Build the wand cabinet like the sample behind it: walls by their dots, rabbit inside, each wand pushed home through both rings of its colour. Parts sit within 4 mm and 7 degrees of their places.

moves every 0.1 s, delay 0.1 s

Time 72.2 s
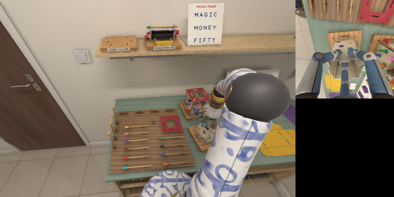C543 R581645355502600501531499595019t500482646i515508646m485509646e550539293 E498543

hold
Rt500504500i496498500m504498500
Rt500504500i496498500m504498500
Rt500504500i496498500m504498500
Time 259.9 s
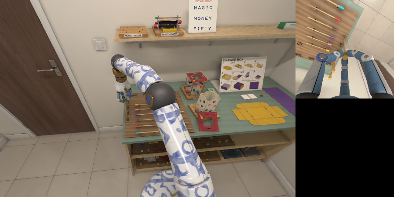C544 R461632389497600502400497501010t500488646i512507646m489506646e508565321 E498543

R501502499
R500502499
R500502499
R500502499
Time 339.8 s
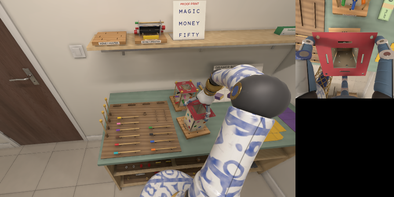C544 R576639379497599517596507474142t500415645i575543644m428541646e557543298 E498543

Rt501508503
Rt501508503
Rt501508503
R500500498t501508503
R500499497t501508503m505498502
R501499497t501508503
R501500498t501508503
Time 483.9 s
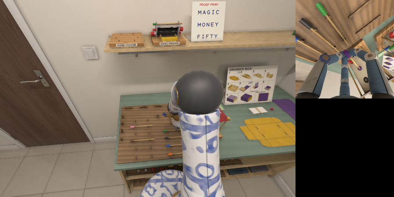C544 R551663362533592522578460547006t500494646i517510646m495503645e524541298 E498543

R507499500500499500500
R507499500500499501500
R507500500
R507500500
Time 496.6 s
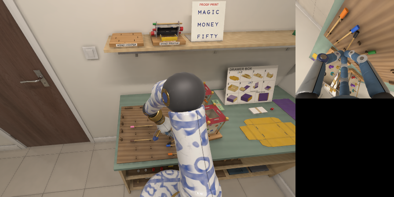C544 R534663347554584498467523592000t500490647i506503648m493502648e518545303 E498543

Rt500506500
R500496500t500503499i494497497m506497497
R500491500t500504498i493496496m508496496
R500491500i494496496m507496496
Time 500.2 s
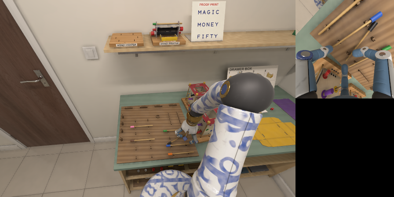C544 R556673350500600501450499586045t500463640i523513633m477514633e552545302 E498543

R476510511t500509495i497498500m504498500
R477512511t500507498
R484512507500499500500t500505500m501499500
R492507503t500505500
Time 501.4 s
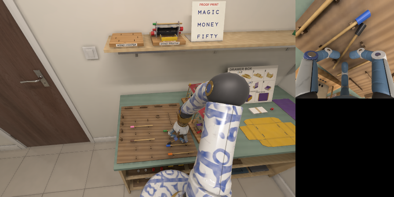C544 R547684354500600501449499586027t500478633i518510632m482511632e548552312 E498543

hold
hold
hold
R500501500
R500503500
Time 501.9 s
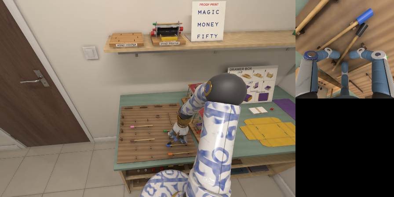C544 R547684355500600501449499586027t500478633i518510633m482511633e548552312 E498543

R500503500
R500503500
R500503500
R500503500
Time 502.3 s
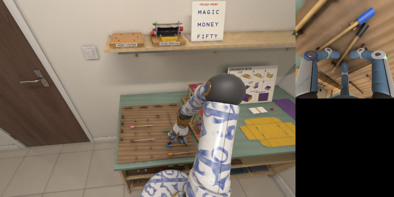C543 R547685355500600501449499586027t500478633i518510632m482511633e548552313 E498543

R500503500
R500499500
Ri501501501
hold
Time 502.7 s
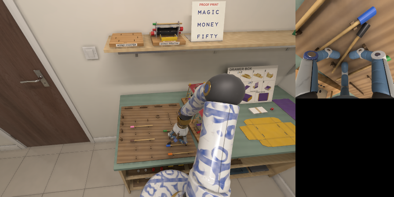C544 R547686355500600501449499586026t500479632i518510632m482511633e549552313 E498543

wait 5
R500501499t500504500i497498500m503498500
Rt500505500i496497500m504497500
Rt500505500i496497500m504497500
Rt500504500i495498500m504497500
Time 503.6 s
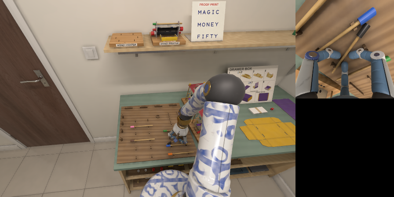C544 R547686354500600501449499586020t500482633i515509633m484509633e549553313 E498543

R500500500t500504500i495498500m505498500
Rt500504500i495498500m505498500
R500501500t500504500i496497500m505498500
Rt500504500i496497500m504497500
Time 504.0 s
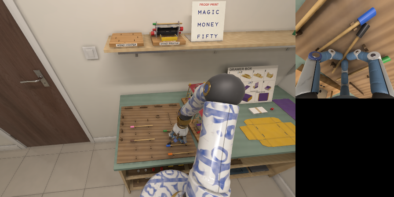C544 R547686354500600501449499586009t500487633i510506633m489506633e548553313 E498543

Rt500499500i496497500m504497500
Ri495497500m505497500
R500501500t500501499i497498499m503498499
Rt500504498i498498497m502498497
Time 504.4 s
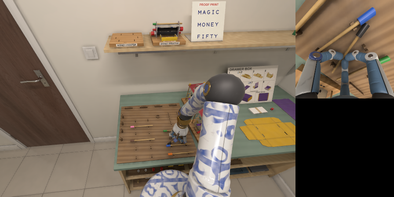C544 R547686355500600501449499586004t500486633i507504633m493504633e548553313 E498543

Rt500506497i496497496m504497496
hold
R500500500
hold
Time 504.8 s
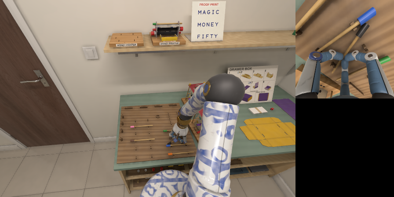C543 R547686354500600501449499586003t500488633i507504632m493505633e548553313 E498543

hold
R500497500
R500494500
R500492500
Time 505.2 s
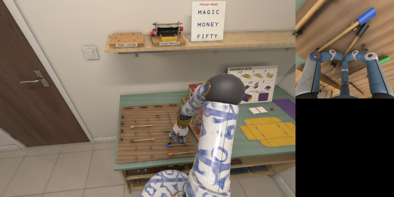C544 R547685354500600501449499586003t500488632i507504633m493505633e548552312 E498543

R500491500500501500500
R500492501500506500500
R499492501500514499500
R498490502500522498500
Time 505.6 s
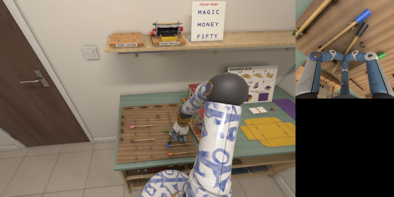C543 R547682355500600501455499589003t500488632i507504633m493505633e547550310 E498543

R497489503500527498500
R498493502500523498500
R500497501500514499500
R500499501501507500500
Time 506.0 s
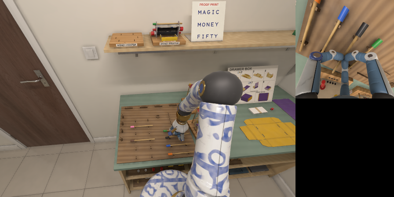C544 R546678355503600501487500599003t500488632i507504633m493505633e542548309 E498543

hold
hold
hold
R501502500503500500500
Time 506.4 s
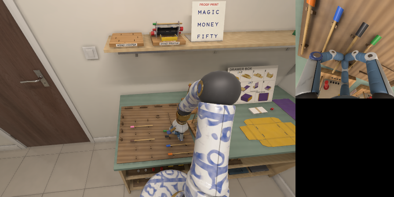C544 R546678356503600501490499600003t500488632i507504633m493505633e542548309 E498543

R501503499506500501500
R500503499508500501500
R500502499508501501500
R500502499508501501500
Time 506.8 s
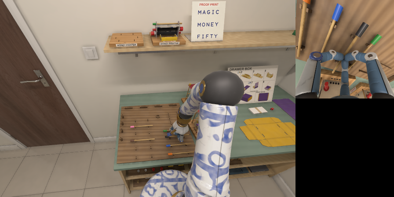C544 R546679356502599512491489599003t500488632i507504633m493505633e542547307 E498543

R500503500508500501500
R500503500508500501500
R500503499508501501500
R501502499508501501500
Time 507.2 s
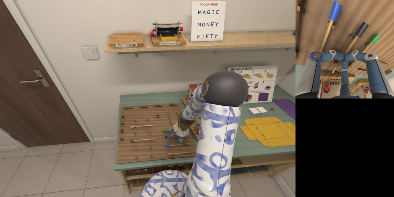C544 R546680356501597523492477597003t500488632i507504633m493505633e544546306 E498543

R501502499507500501500
R500501500504500501500
R500501499
hold
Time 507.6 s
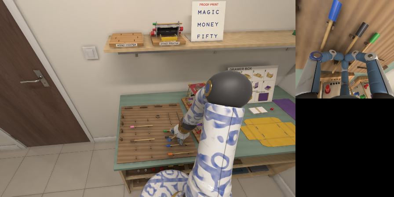C544 R546681356500596529493471595003t500488632i507504633m493505633e545546306 E498543

R500500500
hold
R500501500
R500503500
R500503500
R500503500
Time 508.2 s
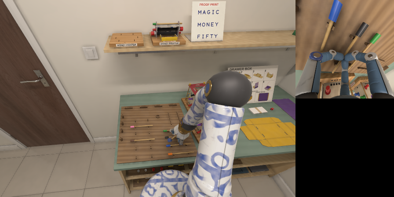C544 R546682356500596529493471595003t500488632i507504633m493505633e545547307 E498543

R500503500
R500503500
hold
hold
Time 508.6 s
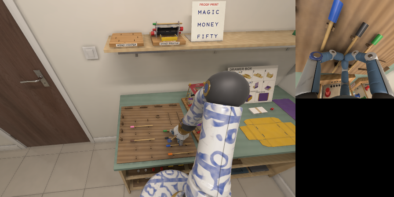C544 R546683356500596529493471595003t500488632i507504633m493505633e545547308 E498543

hold
Rt500503498i497498497m503498497
Rt500498500i502501499m498501499
Rt500493501i508504500m492504500
Rt500492501i510505500m490505500
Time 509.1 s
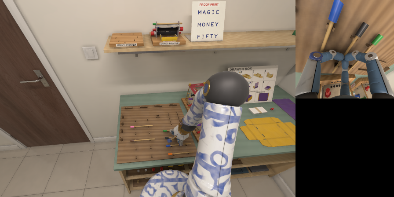C544 R546683356500596529493471595005t500487632i508505632m492505632e545547308 E498543

hold
R500500500t500496500
hold
Rt500497500
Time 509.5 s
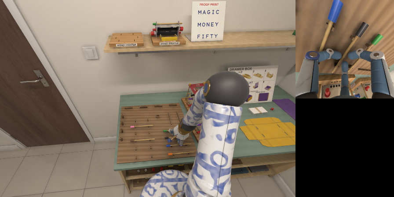C544 R546683356500596529493471595022t500482632i516509632m483510632e545547308 E498543

Rt500497501
Rt500496501
hold
Rt500496502
hold
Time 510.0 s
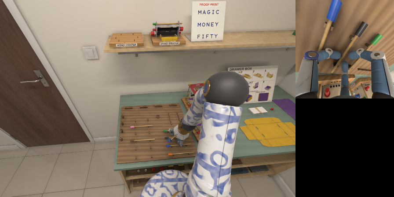C544 R546683356500596529493471595024t500480632i517510632m483510632e545547308 E498543

hold
R500490500
R500479500
R500468500t500501500
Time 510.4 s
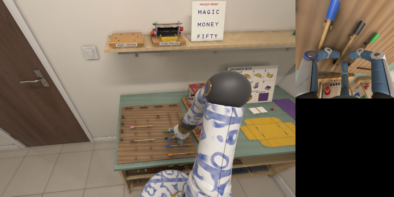C544 R546679356500596529493471595025t500478633i517510632m483510632e545545304 E498543

R500463501t500502499
R500467501
R500477500
R500488500t500501500
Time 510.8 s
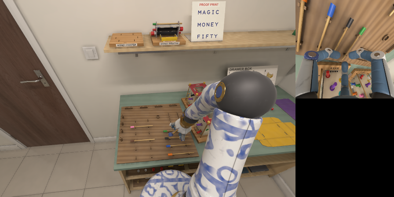C543 R546665356500596530493471595024t500479633i517510632m483510632e544538292 E498543

hold
hold
hold
Ri501501501m499500501
Rt500488506i510506507m490506507
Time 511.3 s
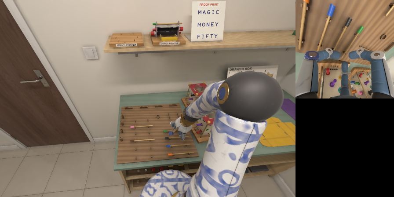C544 R546665356500596529493471595024t500480633i517510632m483510632e544538291 E498543

Rt500459512i536521514m464520514
Rt500435506i562536505m438536505
Rt500431491i566538489m434538489
Rt500452484i545526482m455526482
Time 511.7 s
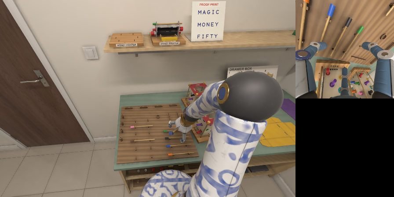C544 R546665356500596529493471595142t500417642i574543643m426542643e544538291 E498543

Ri522513485m478513485
Rt500490492
hold
Rt500504503i497498502m503498502
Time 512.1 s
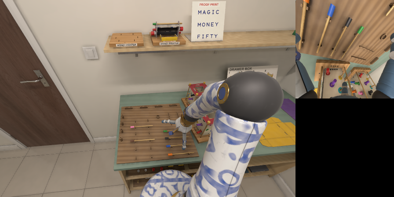C544 R546665356500596529493471595142t500393628i595555629m405555629e544538291 E498543

Rt500510509i491495506m509495506
Rt500513511i489493508m511493508
Rt500511509i489494509m511494509
Rt500511508i490494508m510494508
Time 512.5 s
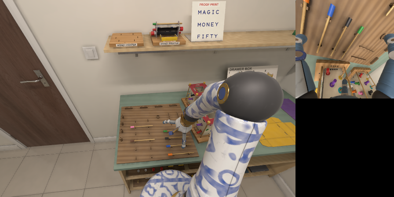C544 R546665356500596529493471595142t500405639i584549637m416549637e544538291 E498543

Rt500511507i489494508m511494508
Rt500510506i489493507m511494507
Rt500499499i496498502m504498502
Rt500502500i493496503m507496503
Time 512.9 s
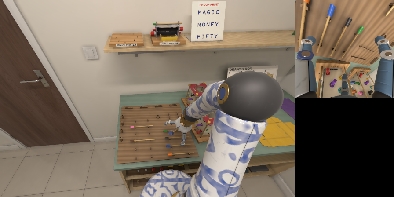C544 R546665356500596529493471595142t500416645i573542645m427542645e544538291 E498543

Rt500499500i498499502m502498502
Rt500503502i498499502m502499502
Rt500499500i499499501m501499501
Rt500503501i492495502m508495502
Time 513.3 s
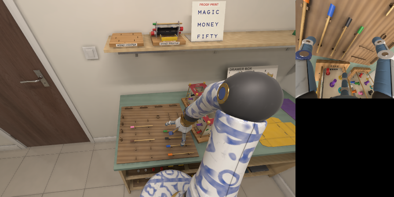C544 R546665356500596529493471595142t500416646i571541647m429541647e544538291 E498543

Rt500503501i498499500m502499500
Rt500509501i496497499m504498499
Rt500513501i493496499m507496499
Rt500512500i491495499m509495499
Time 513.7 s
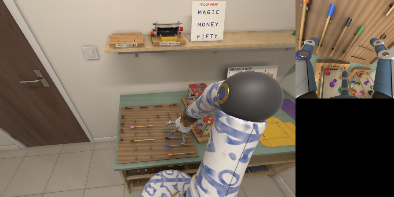C544 R546665356500596529493471595132t500425647i564537647m436537647e544538291 E498543

Rt500509500i490495500m509495500
Rt500507500i490495500m510494500
Rt500506500i490494500m510494500
Rt500506500i496498500m508495500
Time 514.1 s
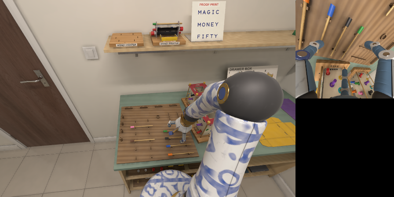C544 R546665356500596529493471595106t500436647i551530647m449530647e544538291 E498543

Rt500507500i496497500m504498500
Rt500508500i497498500m502499500
Rt500498500m503498500
Rt500501500i492495500m509495500
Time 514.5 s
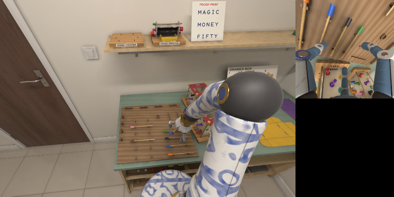C544 R546665356500596529493471595095t500443647i547527647m453527647e544538291 E498543

Rt500501500i499500500m501500500
Ri498499500m501499500
Rt500504500i503502500m496502500
Rt500502500i498498500m503498500
Rt500507500i493496500m508496500
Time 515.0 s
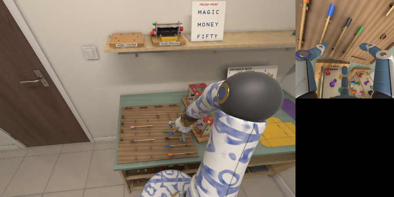C544 R546665356500596529493471595089t500446647i545526647m455526647e544538291 E498543

Rt500511500i490494500m510494500
Rt500511500i490494500m510494500
Rt500512500i489494500m511494500
Rt500512500i489494500m511494500
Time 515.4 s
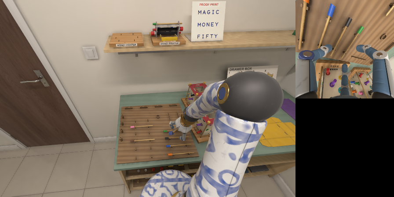C544 R546665356500596529493471595063t500458647i534519647m467519647e544538291 E498543

Rt500513500i489494500m510494500
Rt500512500i495497500m505497500
Rt500506500i496497500m504498500
Rt500503499i496498499m504498499
